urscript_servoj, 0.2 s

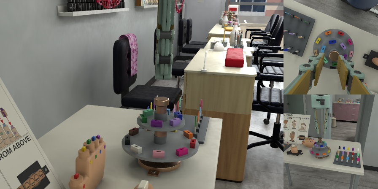R joints 10 24 117 0 38 155, 662 -112 1074, 1 0 -100, -25 97 0, 35. Torso joints 146. Camera 515 586 1215, 26 -93 -28, -96 -27 2
servoj([0.1756, 0.4198, 2.0387, 0.0014, 0.6715, 2.7100])
rq_move(204)
set_torso([0.146])

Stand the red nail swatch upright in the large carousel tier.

servoj([0.2453, 0.4233, 1.9981, 0.0013, 0.7195, 2.4088])
rq_move(236)
